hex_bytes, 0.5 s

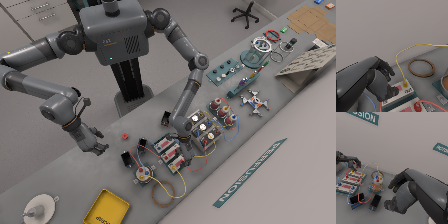R -238 685 152, 25 96 10, 42 -2 -91, 32, tips 17 23 123, 26 71 125, 6 72 125, -13 40 67. L 115 897 104, -28 92 -28, -61 5 79, 30, tips 17 -25 123, 26 -75 124, 6 -68 124, -13 -41 63. Base. Camera 1780, 5 92 40, 100 -6 0

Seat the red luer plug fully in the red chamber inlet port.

7DC67B7797DF7C1868A9A8008008008008008008008008008008008007E79303327BA7C286EAAC7FF80E80780180E7FF800800800801805813800800800
